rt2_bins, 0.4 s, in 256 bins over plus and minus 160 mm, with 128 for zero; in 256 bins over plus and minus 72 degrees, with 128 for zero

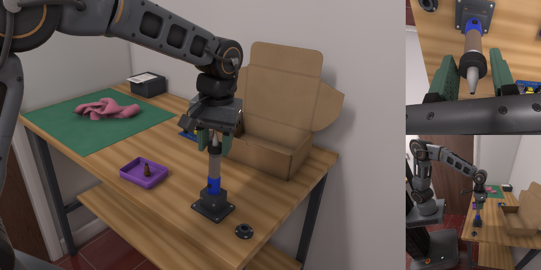R 456 -210 176, 0 -1 -100, 1 100 -1, 41. Camera -78 -387 510, 82 31 -48, 36 -93 1

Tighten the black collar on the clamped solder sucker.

0 128 128 128 128 129 220 144
